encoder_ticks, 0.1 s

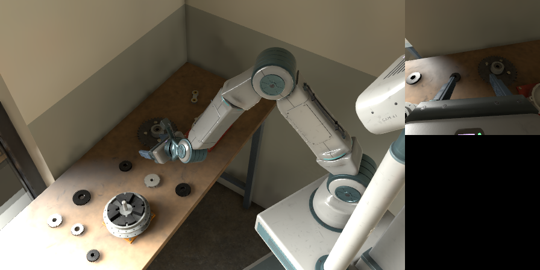R joints -34 36 13 118 49 -39 148, 547 367 115, 79 23 -57, 29 -96 1, 80. Torso joints 519. Camera -252 662 1150, 55 -34 -76, -52 -85 0
1656,2460,2199,3386,2607,1609,3728,80,519

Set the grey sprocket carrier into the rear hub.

1698,2488,2183,3372,2589,1592,3755,80,519
